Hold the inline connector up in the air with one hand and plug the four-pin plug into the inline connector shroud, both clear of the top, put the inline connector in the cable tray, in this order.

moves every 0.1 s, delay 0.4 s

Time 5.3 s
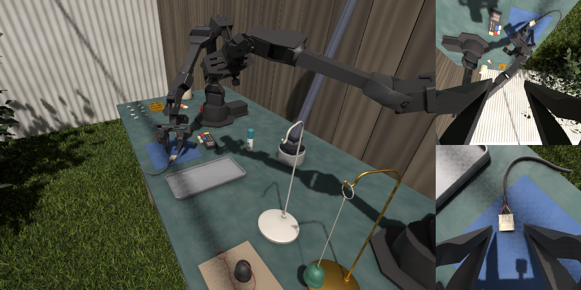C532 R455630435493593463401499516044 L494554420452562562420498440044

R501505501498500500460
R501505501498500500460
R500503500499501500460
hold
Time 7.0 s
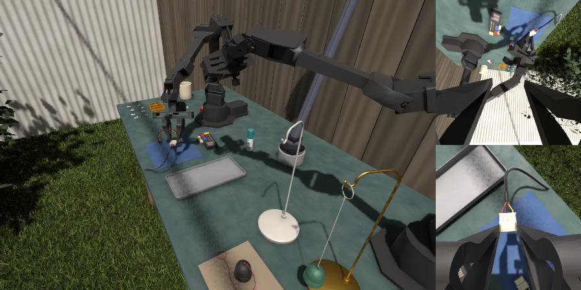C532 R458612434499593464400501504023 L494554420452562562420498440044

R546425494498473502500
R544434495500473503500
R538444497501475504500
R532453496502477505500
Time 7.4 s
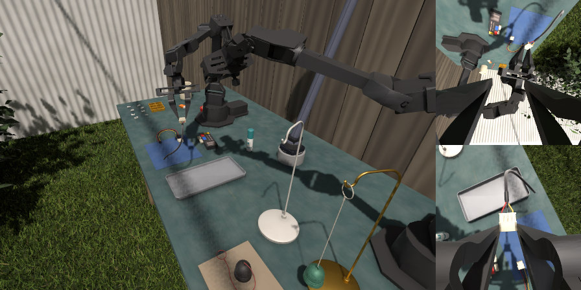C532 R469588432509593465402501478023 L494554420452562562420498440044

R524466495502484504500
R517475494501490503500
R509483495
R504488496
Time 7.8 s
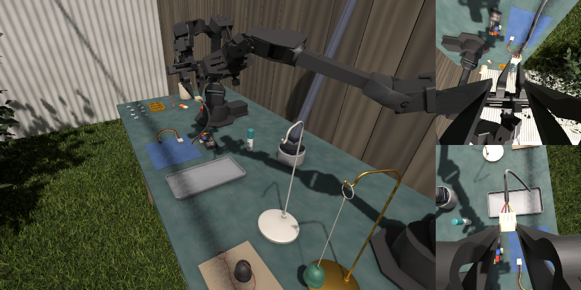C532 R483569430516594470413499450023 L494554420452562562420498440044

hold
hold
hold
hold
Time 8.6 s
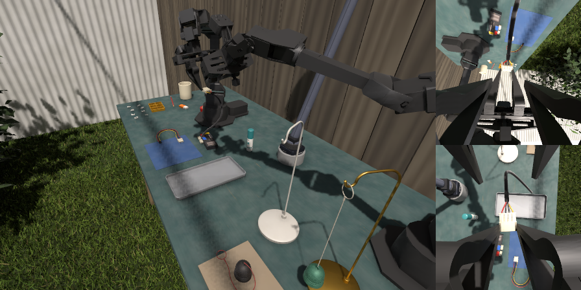C532 R488563428516596475420498440023 L494554420452562562420498440044

hold
L501490501501500502496
L500494503500501502500
L499499506499501501500
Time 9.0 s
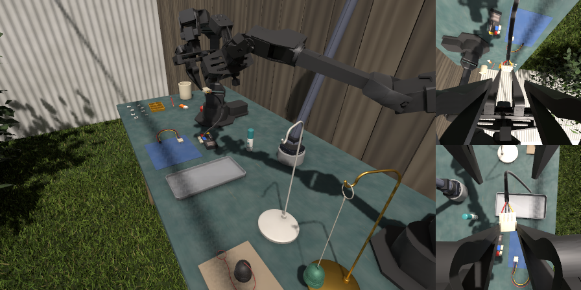C532 R488563428516596475420498440023 L494554420452562562420498440044

L498504509497502501500
L496507512497503501500
L494507514
L492506513
L493503511
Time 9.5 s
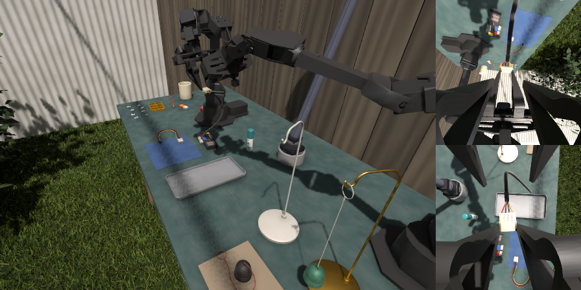C532 R488563428516596475420498440023 L493556421452563561420497440040

L494499509501500503500
hold
hold
hold
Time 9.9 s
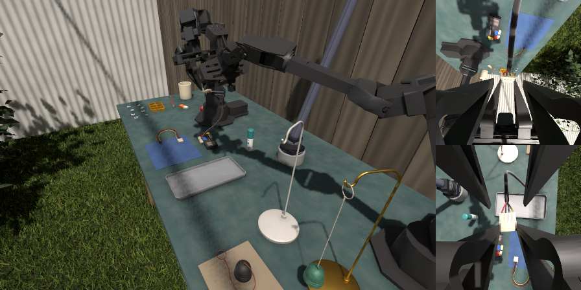C532 R488563428516596475420498440023 L491562425454566560419496442040

hold
L499487503503499503500
L499486505503499504460
L499487505
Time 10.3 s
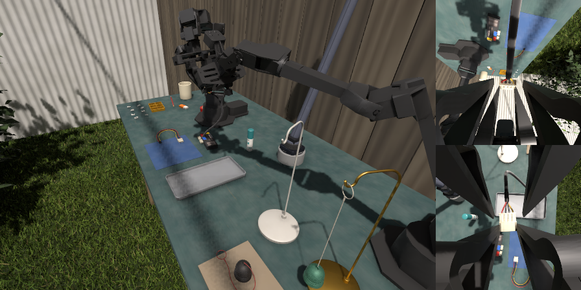C532 R488563428516596475420498440023 L490564426454566559419496442040

hold
hold
L500489502502500502500
hold
hold
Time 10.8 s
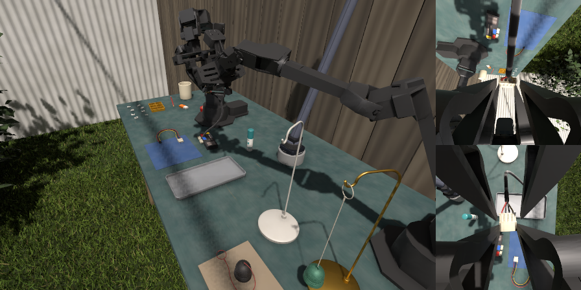C532 R488563428516596475420498440023 L490563427453565560419495441028

hold
R501493499498500500521
hold
hold
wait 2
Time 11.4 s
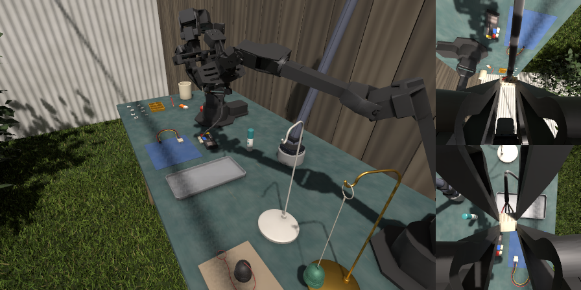C532 R488563429516596476420498440023 L490563427453565560419495441023

hold
R499491502
R496488509
R489491516499500500500
R479499521500502499500
R469515527502504498500
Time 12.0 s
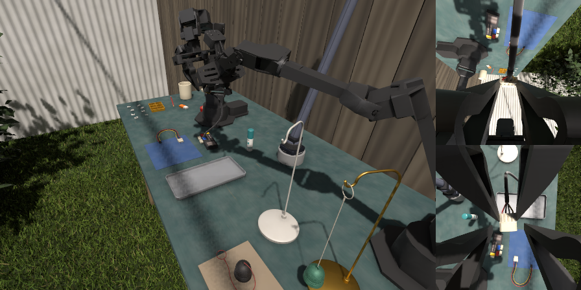C532 R488563429516596476420498440044 L490564428453565560419495441023

R461533532505506497500
R459546536505507496500
R461554540504507495500
R465558542500506495500
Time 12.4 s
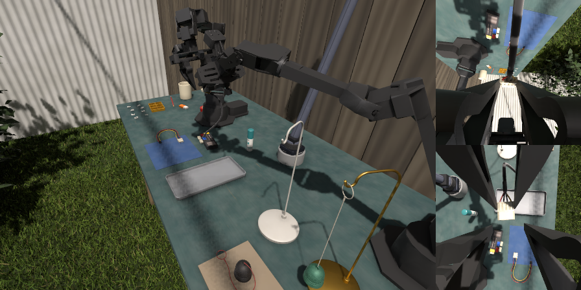C532 R484564432516596477420500440044 L490564428453565560419495441023

R470560543496506494500
R471562541490506496500
R470563539484507499500
R469561536482508501500
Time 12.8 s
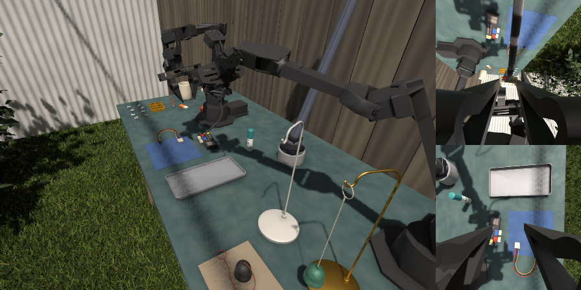C532 R471581444520597484416508446044 L490564428453565560419495441023

R471556534484510502500
R477547528489511502500
R486537521494509501500
R494526512
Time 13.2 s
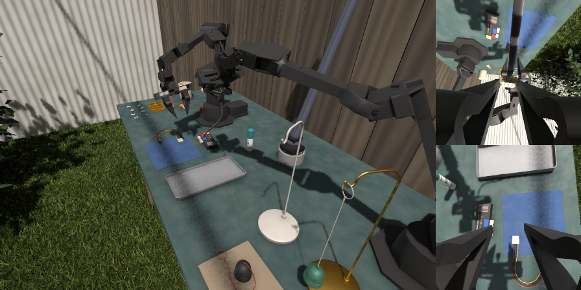C532 R461602458524593473415507448044 L490564428453565560419495441023

R498514506499504499500
R499506502
hold
hold
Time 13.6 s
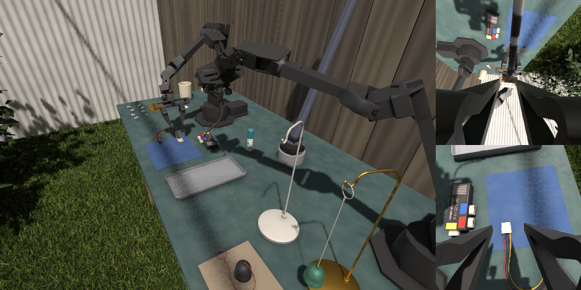C532 R454618467518590461410499456044 L490564428453565560419495441023

R500505500499500500500
R500510501499498501500
R501517501500497501500
R502522501500496500500
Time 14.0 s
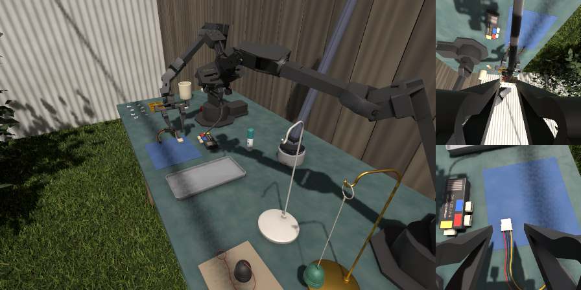C532 R454620468518590460409500458044 L490564428453565560419495441023

R503524501
R503524500
R501520500500500500500
R500515500
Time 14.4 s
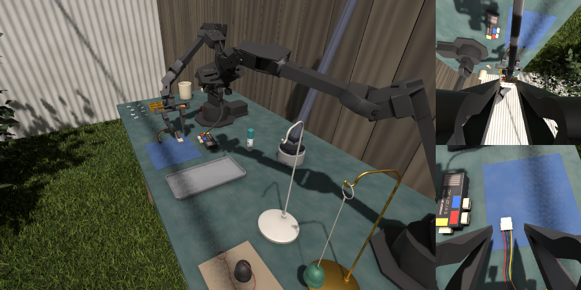C532 R454624469519590461411499455044 L490564428453565560419495441023

R500509499
hold
hold
hold
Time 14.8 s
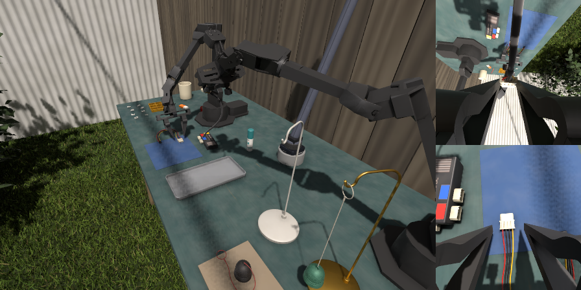C532 R455632469520590462412500453044 L490564428453565560419495441023

R503502499500499501500
R505504498500498501460
R505504498500498501460
R503502498500499500460
R501501499
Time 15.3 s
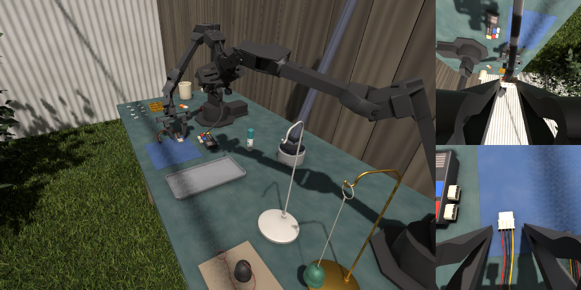C532 R455633469520590462412500453044 L490564428453565560419495441023

hold
hold
hold
hold
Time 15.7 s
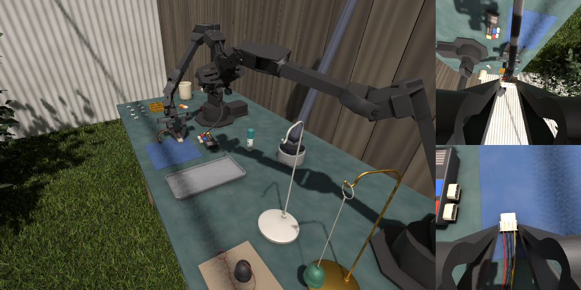C532 R456634469520590462412499452023 L490564428453565560419495441023

R500486498500500501500
R498470497499500502500
R498447496499499503500
R496429494498497505500
R499420493499496506500
R502418491499495507500
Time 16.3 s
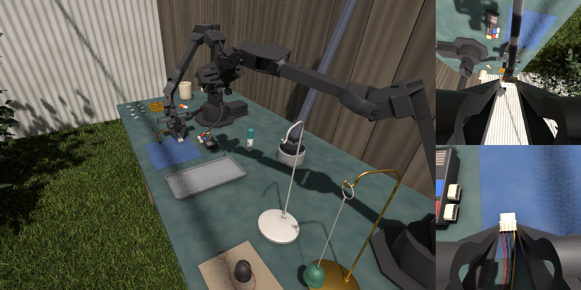C532 R457633469521591463412501453022 L490564428453565560419495441023

R507418486499495506500
R511419482499496505500
R516423475499496503500
R521427470499496502500
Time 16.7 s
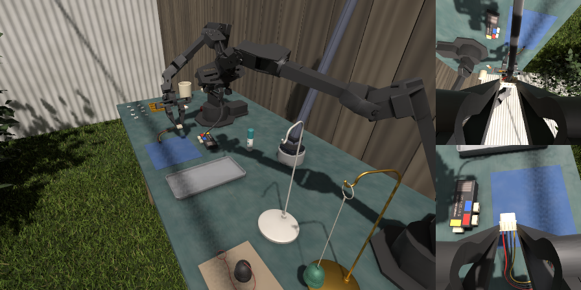C532 R457613468519591463412499452022 L490564428453565560419495441023

R526430465498495501500
R530432462497495501500
R532438462497494501500
R533446464497493501500
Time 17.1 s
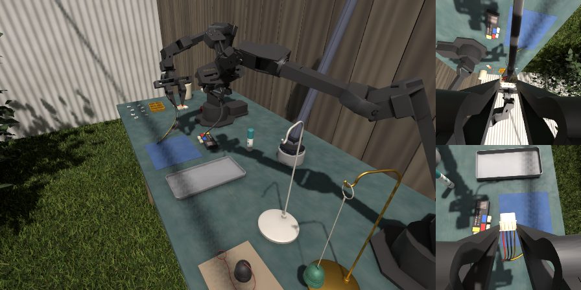C532 R461588461518592465414497449022 L490564428453565560419495441023

R531457467497493501500
R528468471497494501500
R521479475
R515486480497498501500
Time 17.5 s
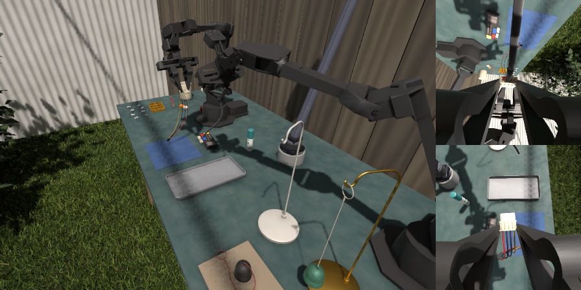C532 R471569449520592465417497444022 L490564428453565560419495441023

R508490487
R503492492
hold
hold
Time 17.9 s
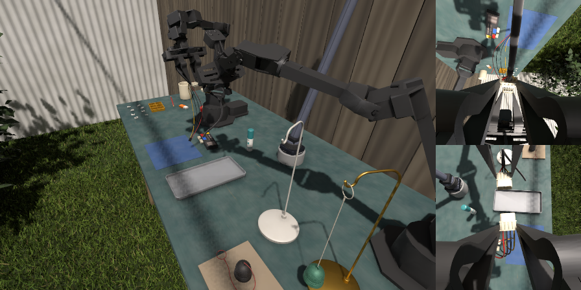C532 R478563441521591465420496440022 L490564428453565560419495441023

hold
R504495493499501501500
R507496490501502501500
R509496488
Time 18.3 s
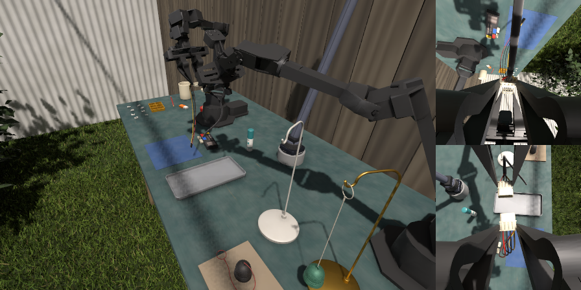C532 R480562439522591465420496440022 L490564428453565560419495441023

R507495489
R504494491
R502493493497500501500
hold
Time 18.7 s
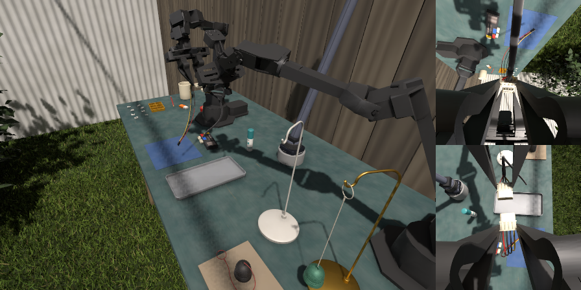C532 R481563438521592467419497441022 L490564428453565560419495441023

R501492496497500501500
hold
R501493497
hold
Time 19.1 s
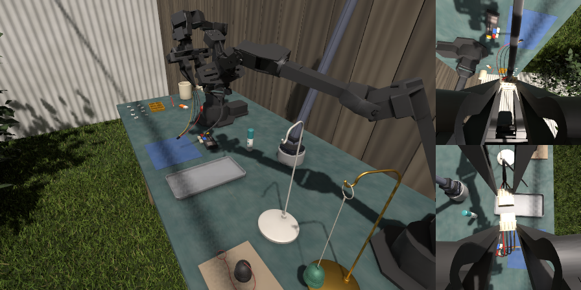C532 R482563436521592467419497441022 L490564428453565560419495441023

hold
R502493496
R504493494
R505493493
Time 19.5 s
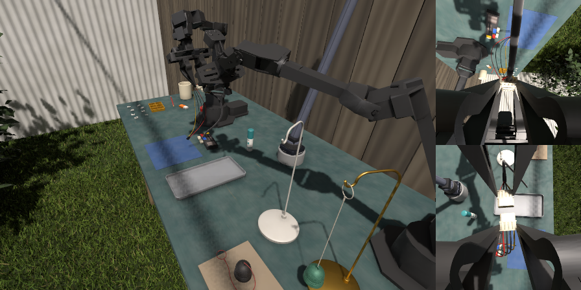C532 R482563436520592467419497441022 L490564428453565560419495441023

R505493493
hold
hold
hold
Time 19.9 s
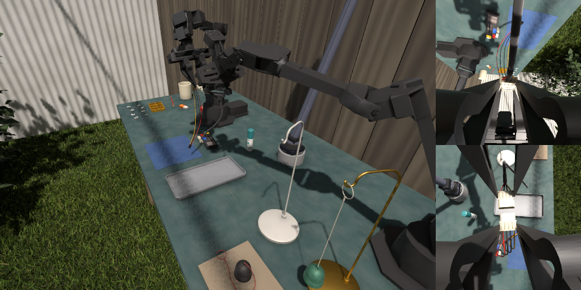C532 R483563435520592467419497441022 L490564428453565560419495441023

hold
hold
R501492496498500501500
R501492495
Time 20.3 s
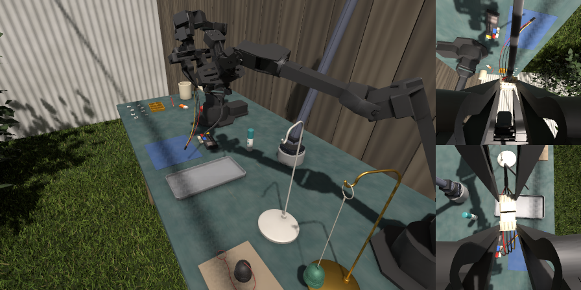C532 R484563434520592467419497441022 L490564428453565560419495441023

R502493494
R502493494
R503493494497500500500
R504492494
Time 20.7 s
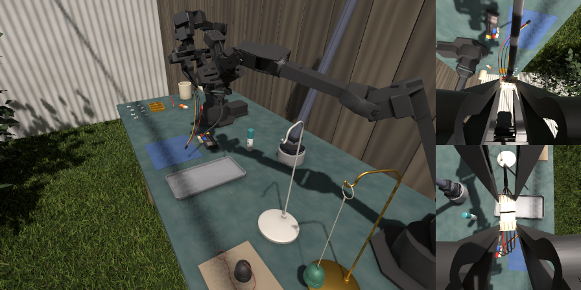C532 R484563434520592467419497441022 L490564428453565560419495441023

R507492493497499500500
R510492493497498500500 L505488507502501502500
R514492493497497499500 L508487511502502502500
R518492493496496499500 L511487516503503502500
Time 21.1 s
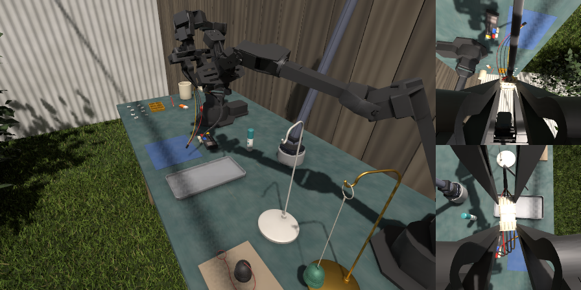C532 R484563433520592467419497441022 L489564427453565560419495441023

R521491493496495499500 L514487520503504503500
R521491493
R520491493496495498500 L513487520
hold
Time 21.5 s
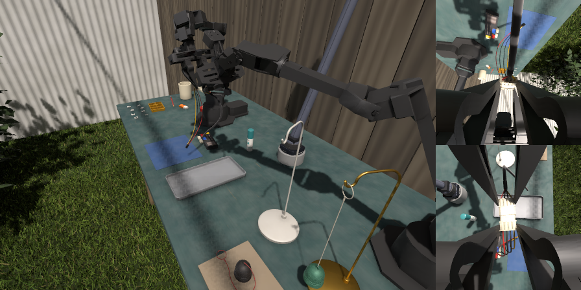C532 R484563433519593468419497441022 L489564427453565559419495441023

hold
R524491492496493497500 L518487523503505502500
R528490492495492497500 L521487527503506502500
R534491491495491497500 L524487532503507502500
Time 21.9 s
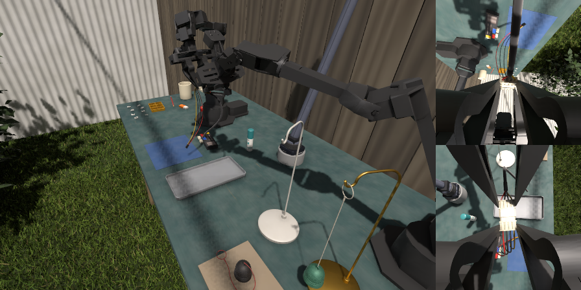C532 R485563432519593468419496441022 L489564427453565560419495441023

R539490490495491496500 L527487536503508502500
R541490489495490496500 L528487538
R542490489 L528486540504509503500
R541490489 L528486540
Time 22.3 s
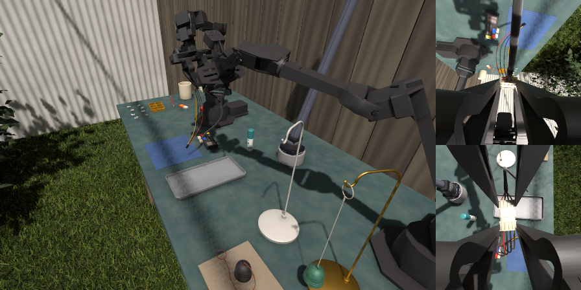C532 R485563432519593468420496441022 L489564427453565560419495441023

R536489490 L525486536
R526490491495494497500 L518486527504505503500
R514490493496497498500 L510487515503503503500
R502491495496500499500 L502488504503501502500
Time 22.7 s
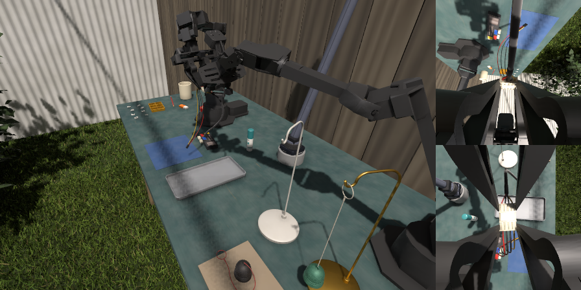C532 R486564432520593468420496440022 L490564428454566560419495442023

R492491497497503499500 L496488494502499502500
R490491498 L495489492
R491491498497503500500 L495489493
R495492498 L498489497
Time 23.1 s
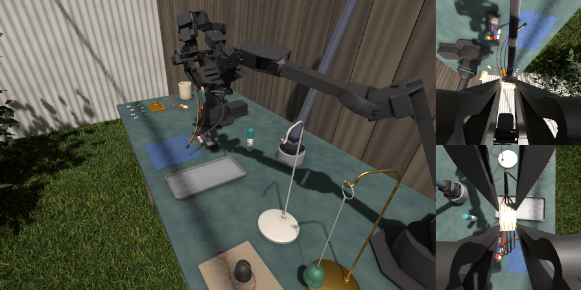C532 R486564432519593468420496440022 L490564428454565560418495442023

R498492497497502500500 L500489500502499502500
R499492497497501500500 L500489501
hold
L501489502502500501500
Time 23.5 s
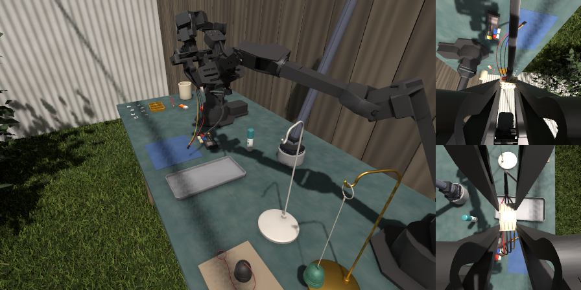C532 R486563432521592468420497440022 L490564428454565560418495442023

hold
hold
R500492497497501500522
hold
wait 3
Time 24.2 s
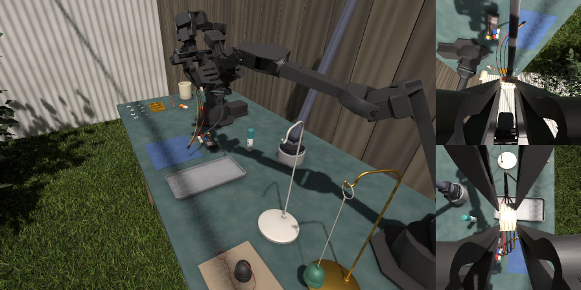C532 R486563431520592468420497440022 L490564428453565560418495442023

hold
R500491499
R498484504
R494476510496500501522 L503486499502499502500
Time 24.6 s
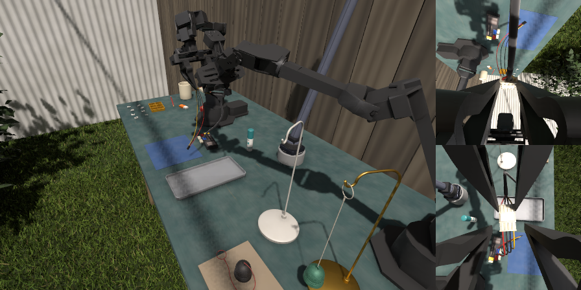C532 R486563431520592467420497441044 L490564428454565560419495442023

R487469516495502502500 L508481490503494502500
R480465521494503505500 L513477479503487503500
R470462526492506509500 L515471469503477503500
R464460529492508513500 L515474464502469502500
R466456525491509517500 L510493468499463499500
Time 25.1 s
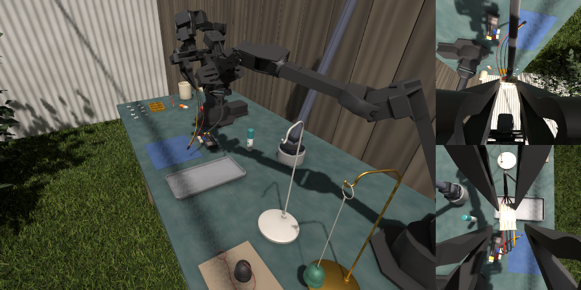C532 R485562433520592468420497441050 L490565428454566559419496442023

R473456519492507520500 L504510474497462498500
R482461512493506519500 L500512479497461498500
R487468508495504515500 L497509482498461499500
R492476506496503510500 L493515485499460499500
